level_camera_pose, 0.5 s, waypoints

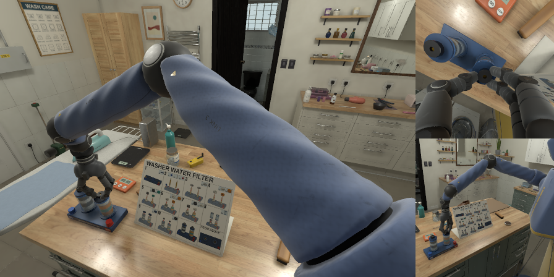R -464 621 579, -1 100 0, 99 1 15, 19, tips 0 -24 176, 15 19 177, -15 15 177. Base. Camera 781, 0 51 86, 100 0 0
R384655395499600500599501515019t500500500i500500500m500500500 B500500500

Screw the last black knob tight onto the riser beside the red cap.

R384655395499600500560500420004t500523490i500482493m500483493 B500499500
